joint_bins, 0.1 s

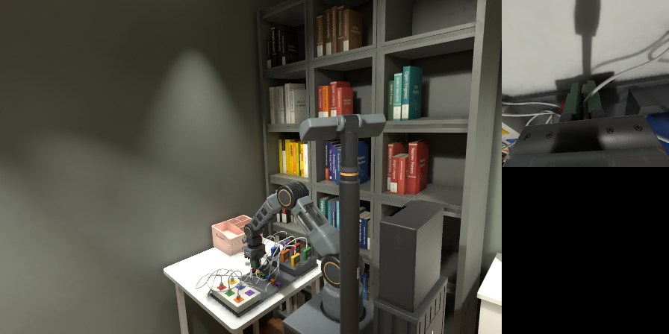R joints 2 38 98 0 44 -1, 541 -15 31, 0 0 -100, -1 -100 0, 11. Torso joints 400. Base. Camera -434 832 762, 74 -65 -18, -67 -74 -6

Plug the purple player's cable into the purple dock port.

128 128 128 128 127 128 2 128 128 128 128
